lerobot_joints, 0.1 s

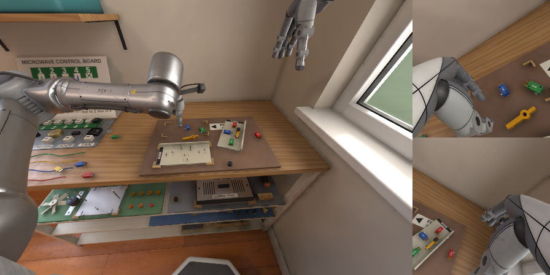R joints 111 69 -61 98 -88 98 -125, 538 -166 337, 0 0 -100, 100 0 0, 104, tips 9 -10 133, 25 112 135, 7 113 135, -11 113 131. L joints 85 58 -67 132 65 -102 107, 585 144 105, 0 0 -100, -95 -31 0, 18, tips 14 -25 134, 17 -72 136, 7 -47 80, -11 -44 72. Torso joints 528. Camera 139 6 415, 75 5 -66, 7 -100 0
{"right_j1.pos": 111.4, "right_j2.pos": 69.0, "right_j3.pos": -60.7, "right_j4.pos": 98.4, "right_j5.pos": -88.3, "right_j6.pos": 97.6, "right_j7.pos": -124.7, "right_grip.pos": 100, "right_thumb_x.pos": 8.8, "right_thumb_y.pos": -9.9, "right_thumb_z.pos": 133.1, "right_index_x.pos": 24.9, "right_index_y.pos": 112.2, "right_index_z.pos": 134.9, "right_middle_x.pos": 6.5, "right_middle_y.pos": 112.7, "right_middle_z.pos": 135.4, "right_ring_x.pos": -11.4, "right_ring_y.pos": 113.1, "right_ring_z.pos": 131.4, "left_j1.pos": 85.3, "left_j2.pos": 58.4, "left_j3.pos": -67.5, "left_j4.pos": 132.3, "left_j5.pos": 64.5, "left_j6.pos": -101.7, "left_j7.pos": 106.6, "left_grip.pos": 17, "left_thumb_x.pos": 14.4, "left_thumb_y.pos": -25.5, "left_thumb_z.pos": 134.2, "left_index_x.pos": 16.6, "left_index_y.pos": -72.1, "left_index_z.pos": 135.6, "left_middle_x.pos": 6.6, "left_middle_y.pos": -46.9, "left_middle_z.pos": 80.4, "left_ring_x.pos": -11.0, "left_ring_y.pos": -43.7, "left_ring_z.pos": 71.6, "t1.pos": 528.2}

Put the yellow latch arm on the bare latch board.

{"right_j1.pos": 111.4, "right_j2.pos": 69.1, "right_j3.pos": -60.7, "right_j4.pos": 98.5, "right_j5.pos": -88.3, "right_j6.pos": 97.5, "right_j7.pos": -124.6, "right_grip.pos": 100, "right_thumb_x.pos": 8.8, "right_thumb_y.pos": -9.9, "right_thumb_z.pos": 133.1, "right_index_x.pos": 24.9, "right_index_y.pos": 112.2, "right_index_z.pos": 134.9, "right_middle_x.pos": 6.5, "right_middle_y.pos": 112.7, "right_middle_z.pos": 135.4, "right_ring_x.pos": -11.4, "right_ring_y.pos": 113.0, "right_ring_z.pos": 131.4, "left_j1.pos": 86.7, "left_j2.pos": 54.9, "left_j3.pos": -73.8, "left_j4.pos": 132.7, "left_j5.pos": 62.6, "left_j6.pos": -101.6, "left_j7.pos": 114.6, "left_grip.pos": 12, "left_thumb_x.pos": 14.4, "left_thumb_y.pos": -26.5, "left_thumb_z.pos": 134.2, "left_index_x.pos": 15.6, "left_index_y.pos": -72.1, "left_index_z.pos": 135.6, "left_middle_x.pos": 6.6, "left_middle_y.pos": -46.9, "left_middle_z.pos": 79.4, "left_ring_x.pos": -11.0, "left_ring_y.pos": -42.7, "left_ring_z.pos": 71.6, "t1.pos": 529.2}
